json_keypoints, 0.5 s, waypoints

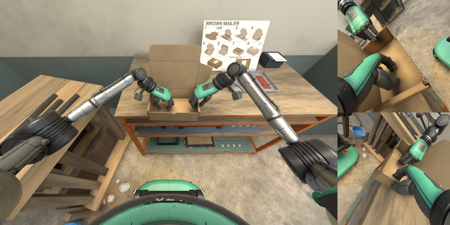R 500 -157 54, 5 -5 -100, 2 100 -5, 5, tips 16 49 123, 24 70 125, 6 69 124, -11 43 56, -22 42 51. L 516 27 17, 1 1 -100, 5 100 1, 27, tips 16 -26 124, 23 -68 124, 6 -68 125, -10 -41 64, -22 -39 59. Base. Head 0 46. Camera 133 0 495, 59 0 -81, 0 -100 0
{"right": {"points": [494.2, -150.4, 173.5, 499.6, -169.1, 54.4, 500.2, -144.1, 53.2], "thumb": [15.5, 49.5, 123.1], "index": [23.6, 69.6, 124.6], "middle": [6.1, 69.4, 123.6], "ring": [-10.5, 42.8, 55.6], "little": [-22.1, 42.1, 50.6]}, "left": {"points": [515.4, 25.6, 136.9, 517.2, 50.6, 17.2, 514.9, 3.7, 16.6], "thumb": [15.8, -25.6, 124.0], "index": [23.4, -67.6, 124.5], "middle": [5.9, -67.7, 124.6], "ring": [-9.5, -40.8, 64.4], "little": [-21.7, -38.7, 58.7]}, "base": [0.0, 0.0, 0.000], "head": [0.000, 0.803]}

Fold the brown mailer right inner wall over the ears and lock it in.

{"right": {"points": [496.9, -150.1, 159.9, 501.0, -167.3, 40.8, 501.4, -147.3, 39.6], "thumb": [15.8, 55.6, 121.0], "index": [23.6, 68.6, 124.6], "middle": [6.1, 68.4, 123.6], "ring": [-10.7, 42.9, 55.3], "little": [-21.0, 42.0, 51.4]}, "left": {"points": [516.1, 28.1, 120.4, 516.8, 55.2, 0.9, 514.3, 5.7, 0.0], "thumb": [14.8, -25.8, 124.5], "index": [23.7, -69.0, 125.3], "middle": [6.1, -69.3, 125.2], "ring": [-9.6, -40.9, 63.7], "little": [-21.2, -39.5, 57.4]}, "base": [0.1, 0.0, 0.000], "head": [0.002, 0.804]}
